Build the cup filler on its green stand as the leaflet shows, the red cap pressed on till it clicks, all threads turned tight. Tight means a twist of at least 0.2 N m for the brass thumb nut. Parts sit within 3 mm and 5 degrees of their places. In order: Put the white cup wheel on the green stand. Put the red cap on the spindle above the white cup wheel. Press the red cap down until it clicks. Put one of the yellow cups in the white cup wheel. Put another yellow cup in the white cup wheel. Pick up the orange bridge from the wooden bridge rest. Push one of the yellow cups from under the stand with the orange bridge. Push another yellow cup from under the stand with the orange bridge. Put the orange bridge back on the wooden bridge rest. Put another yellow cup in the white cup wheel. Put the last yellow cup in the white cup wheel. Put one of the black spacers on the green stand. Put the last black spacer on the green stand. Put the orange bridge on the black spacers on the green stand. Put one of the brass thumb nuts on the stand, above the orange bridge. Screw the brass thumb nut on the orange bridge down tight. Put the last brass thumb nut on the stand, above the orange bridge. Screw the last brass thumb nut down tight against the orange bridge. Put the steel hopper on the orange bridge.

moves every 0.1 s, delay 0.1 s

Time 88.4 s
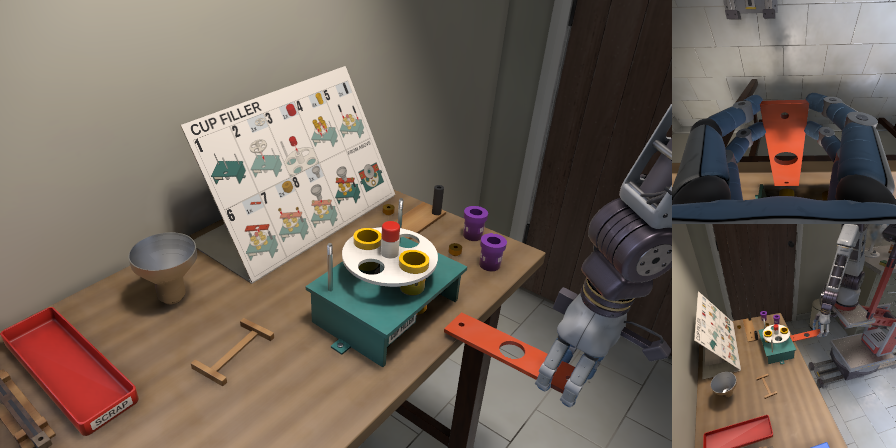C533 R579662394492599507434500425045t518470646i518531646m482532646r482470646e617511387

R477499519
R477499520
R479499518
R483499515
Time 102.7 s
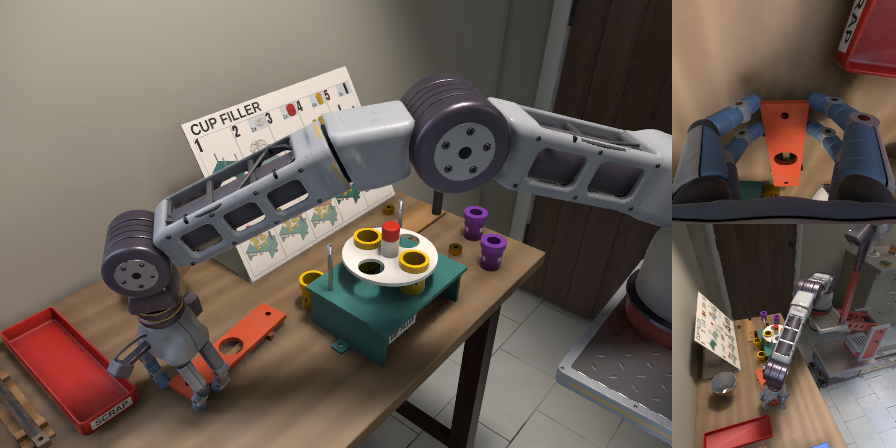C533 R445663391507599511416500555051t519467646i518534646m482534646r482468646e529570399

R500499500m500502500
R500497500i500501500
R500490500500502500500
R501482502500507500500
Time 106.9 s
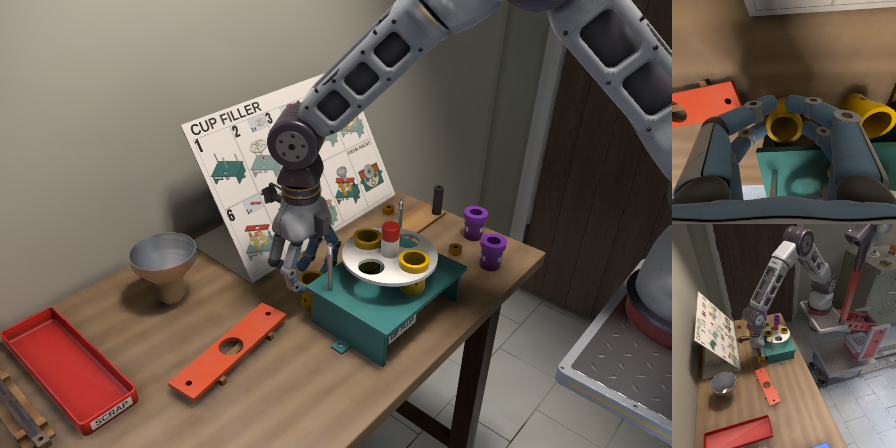C533 R483653441500600500568500573004t519487642i518507639m482527646r482473646e555529429

R496499503r500504501
R494496506500499500500m500494499r500506499
R495487505500496500500t500499500m500493499r500507499
R498476502500493500500m500492499
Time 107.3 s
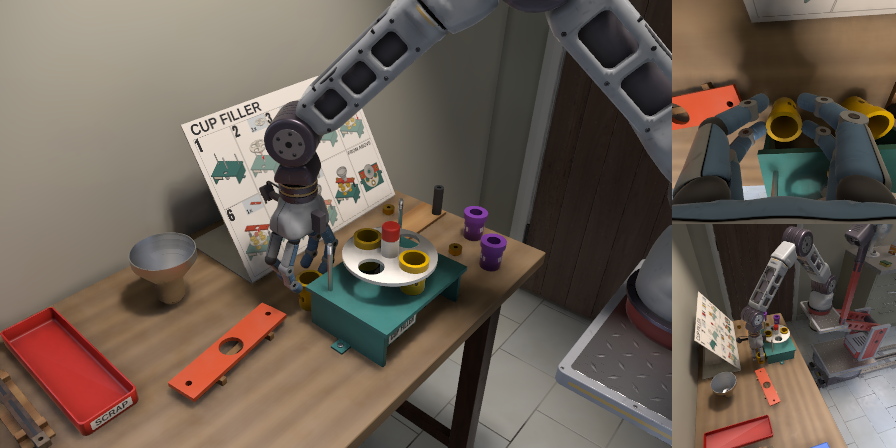C533 R482652442500600500568500573031t519476647i518523646m482528647r482471648e554530429

R499462500500487500500r500508498
R500453500500481500500m500491498r500509498
R502447499500478500500m500490498r500510498
R504447497500477500500
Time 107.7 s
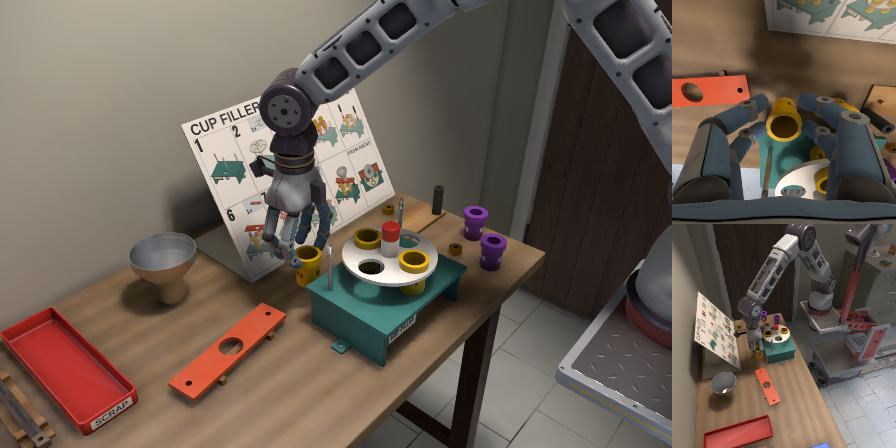C533 R481638442500600500554500584032t519476647i518524646m482528648r482472648e560524429

R510449492500476500500m500489497r500511497
R516452487500475499500r500512497
R523456482500475499500m500488497
R528462478500476499500r500513496
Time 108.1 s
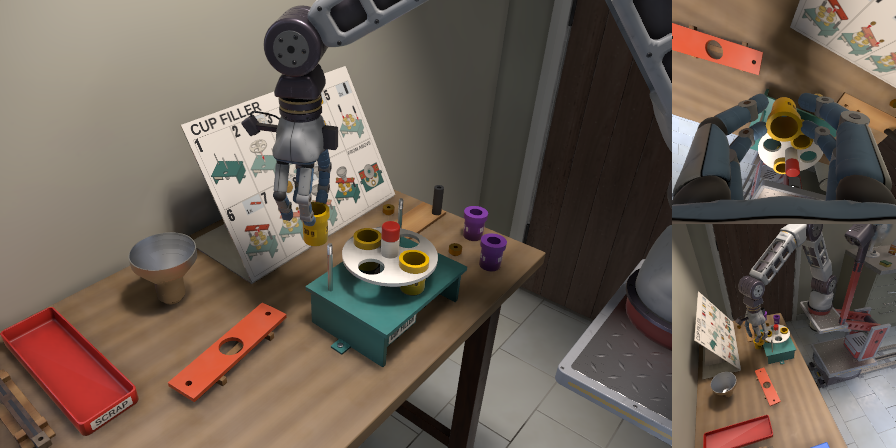C533 R485616439499600500522500598032t519476647i518524646m482528648r482472647e571516426

R532466475500477500500m500487496
R533473473500476500500m500486496r500514496
R533490475500474499500r500514496
R528512478500472499500m500485496r500515496
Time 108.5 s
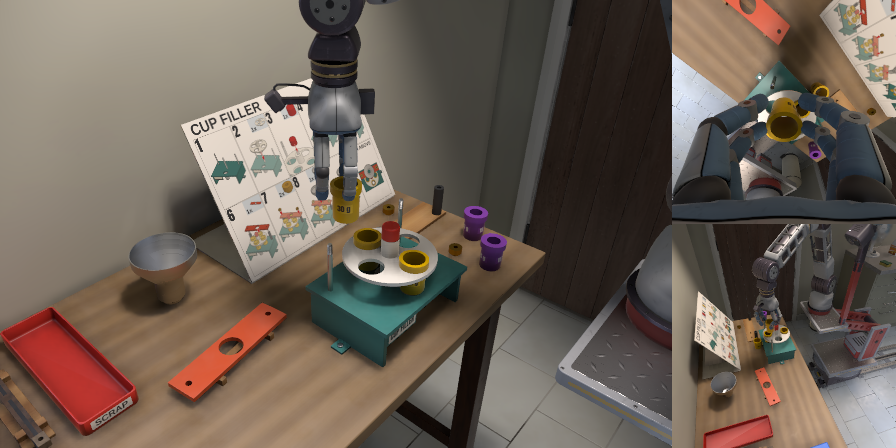C533 R498602430499600501487499599032t519476647i518524646m482528647r482472647e587507420

R517533487499477499500r500516496
R507543494499484499500m500484495
R501539500r500517495
R500526500500498500500m500483495
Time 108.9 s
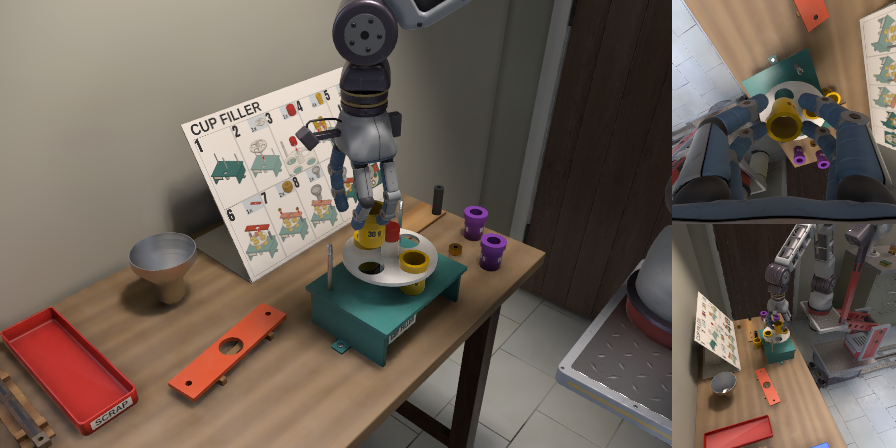C533 R506613424500600500456500590032t519476647i518524646m482528647r482472647e589506419

R500513500r500518495
Rm500482495r500519495
R500500500r500519494
Rm500481494r500520494
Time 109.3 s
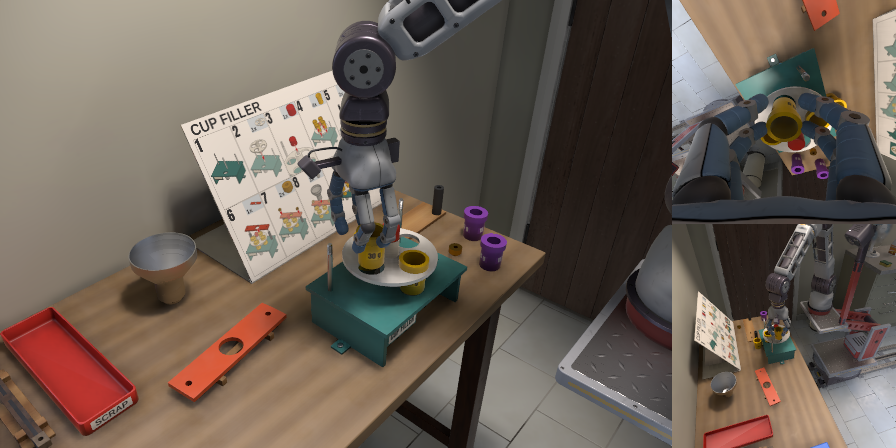C533 R506620423500600500455500589032t519476647i518524646m482527647r482472647e586507419

hold
R500502501500500501500m500480494r500521494
R501505501
R501508501499500501500m500479493r500522493
R500509501
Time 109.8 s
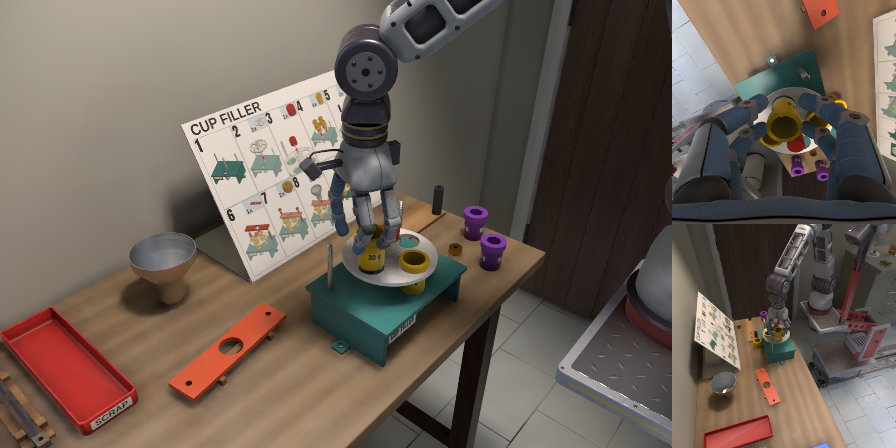C533 R506621424499600500455500589032t519476647i518524646m482527647r482472647e586507419

R500511500m500478493r500523493
R500513500
R500519500m500477493r500524493
R500522500r500524492
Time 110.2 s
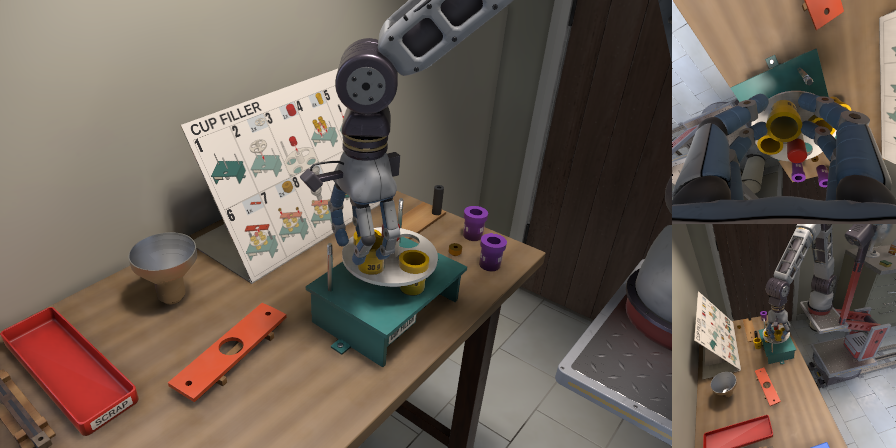C533 R506626424499600499455500589032t519476647i518524646m482527647r482472647e584508419

R500519500m500476492r500525492
R500512500
R500506500r500526492
Rm500475492r500526491
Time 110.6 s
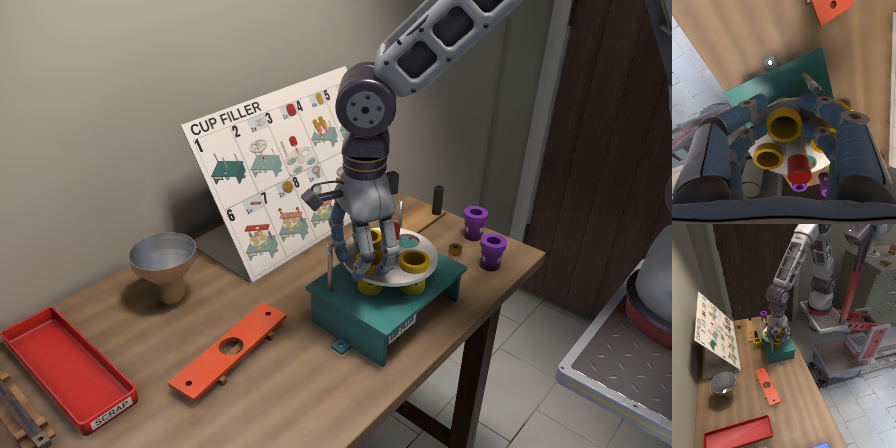C533 R506633424499600499455500589032t519476647i518524646m482527647r482473647e580510420

Rr500527491
Rm500474491
Rt500498500i500503500m500476492r500526491
Rt500494500i500506500m500479492r500522492
Rt500491500i500509500m500483494r500518493
Rm500484494r500517493
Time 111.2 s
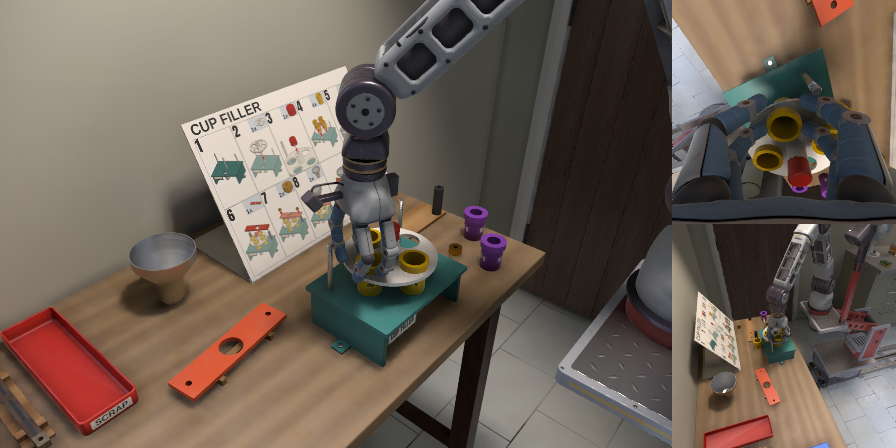C533 R506633424499600499455500589037t519473647i518526646m482527647r482473647e579510420

Rm500485494r500515494
Rm500486495r500514495
Rm500487495r500513496
Rm500488496r500512496
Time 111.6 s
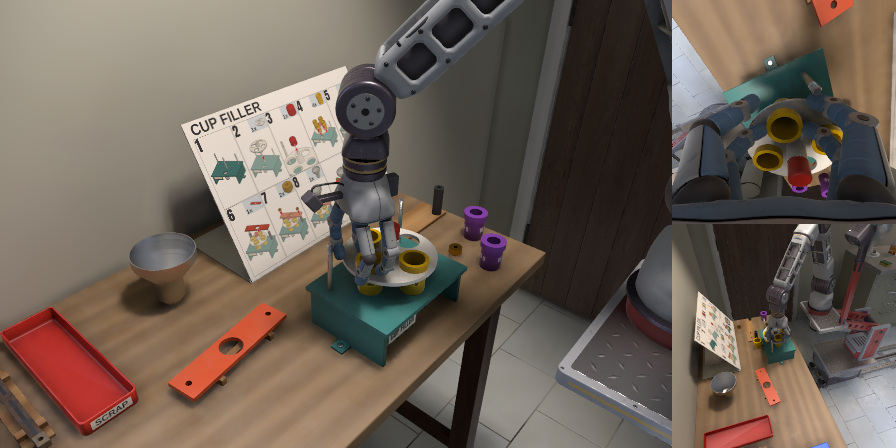C533 R506633424499600499455500589050t519467647i518533646m482528645r482473645e579510420

Rm500489497r500511497
Rm500490497r500510497
Rm500491498r500509498
Rm500492498r500508498
Rm500493499r500507499
Rm500494499r500506499
Rm500495500r500505500
Rm500495500r500504500
Rm500496500r500503500
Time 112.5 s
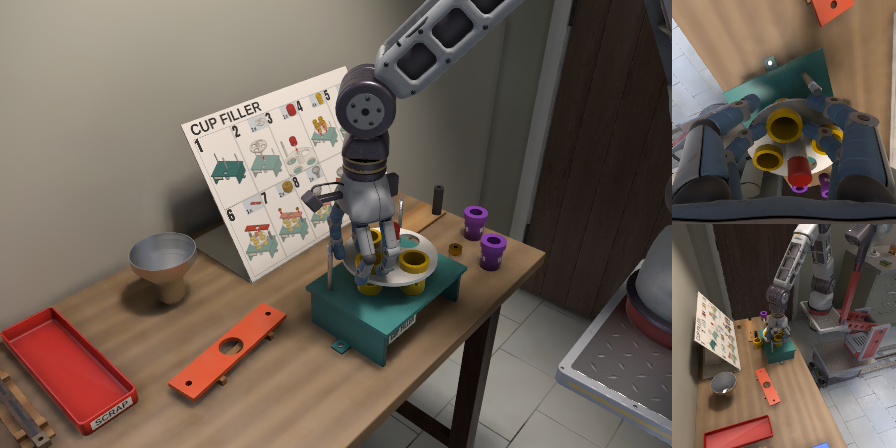C533 R506633424499600499455500589051t519466647i518533646m482529645r482472646e579510420

Rm500497500r500502500
Rm500498500r500501500
Rm500499500
Rm500499500r500500499
Rm500501500r500499500
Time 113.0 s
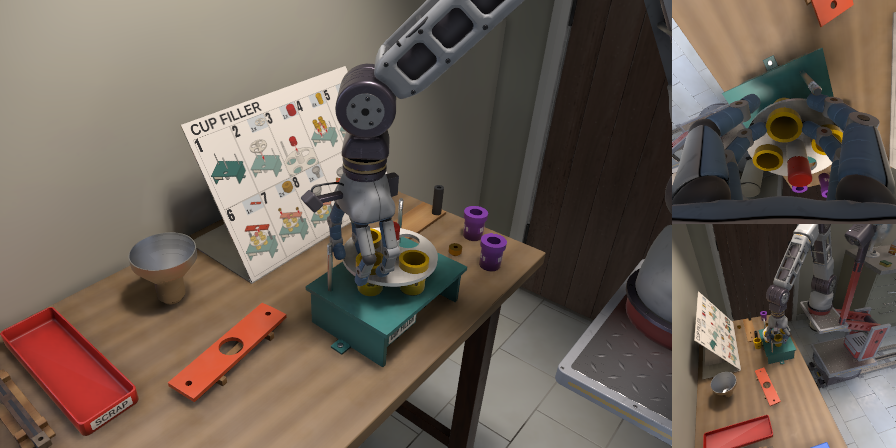C533 R506633424499600499455500589051t519466647i518533646m482529646r482471646e579510420

Rr500499500
Rm500502500r500499500
Rm500503500r500498500
Rm500503500r500497500
hold
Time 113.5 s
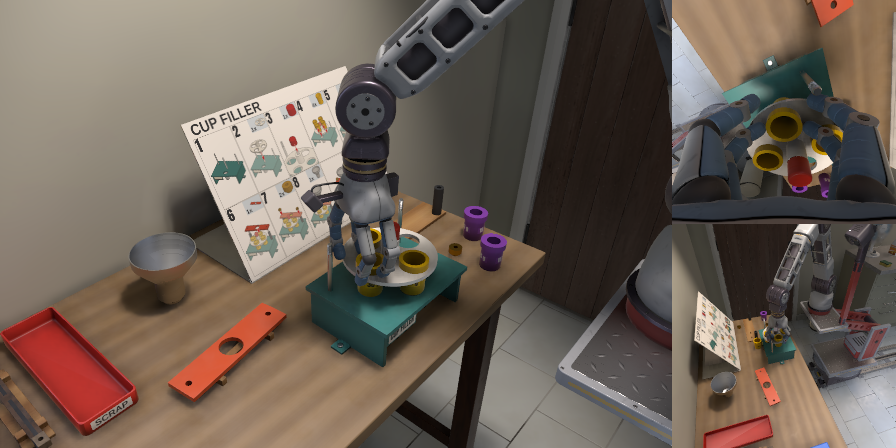C533 R506633424499600499455500589051t519466647i518533646m482532646r482468646e579510420

hold
R500490500500497500500m500501500
R500478500500493500500t500499499i500502500m500502500r500498500
R500463500500484500500t500499499
R500453501500476500500t500499500
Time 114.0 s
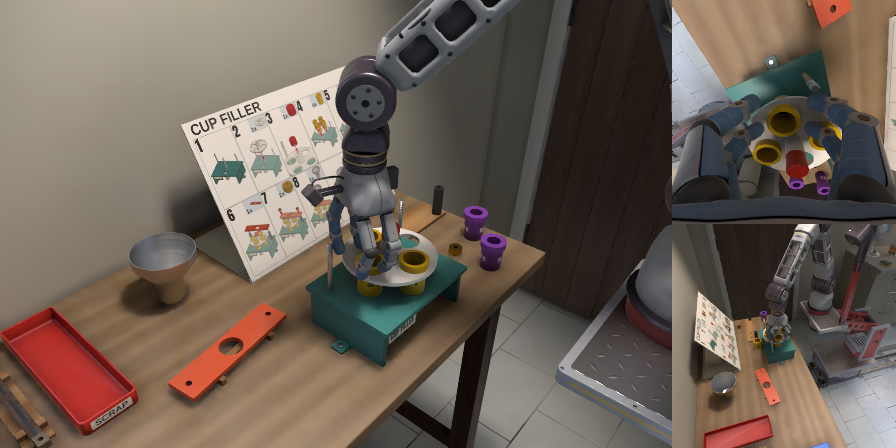C533 R506629424499600499451500587051t519466647i518533646m482533646r482467646e582509420

R500446501500471500500
R499446501500469500500
R499448503500466500500
R498453508500462500500
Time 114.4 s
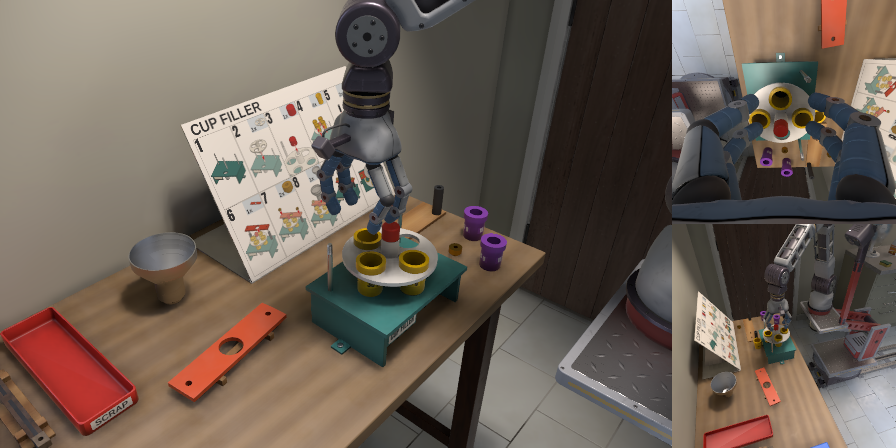C533 R506608424499600499421500562053t519465647i518535646m482534646r482465646e592505419

R497469517499458499500
R496488526499456499500
R495511533500458499500
R495527537500461500500
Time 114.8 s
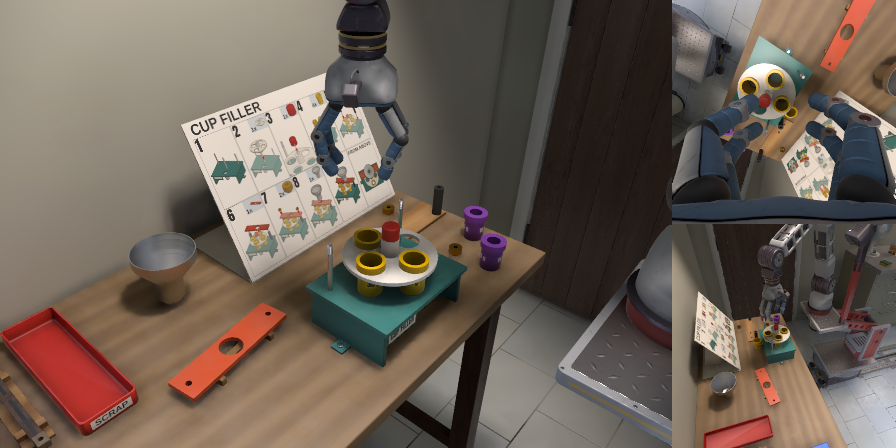C533 R505595431500600497400500508053t519465647i518535646m482534646r482465646e595504421

R495538538500465500500
R496540537500468500500
R495541535500470500500
R495542535500470500500
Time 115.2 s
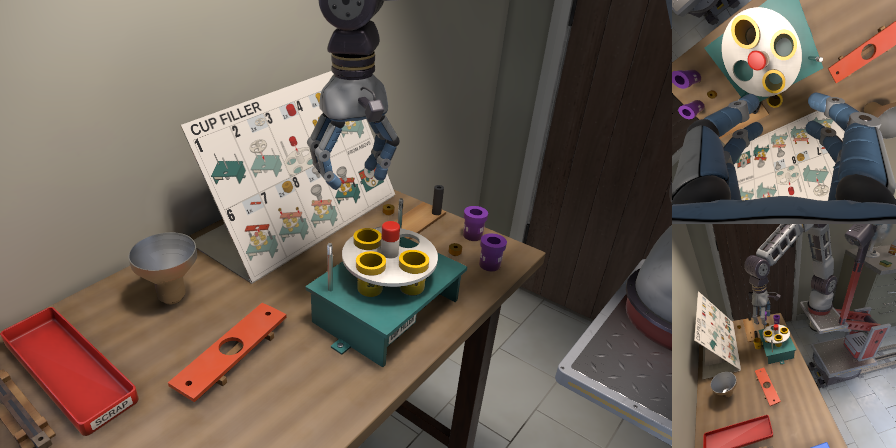C533 R503608446501600497409500458053t519465647i518535646m482534646r482465646e586508427

R496544531500470500500
R497547525500471500500
R498549516500475500500
R499548508500480500500
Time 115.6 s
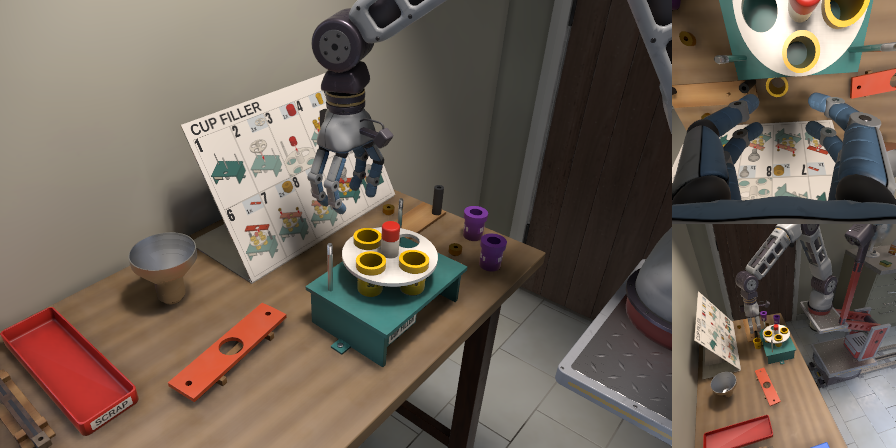C533 R501626459503600497434500425053t519465647i518535646m482534646r482465646e576514435

R500539502500488500500
R500527500
R500513499
R500504500
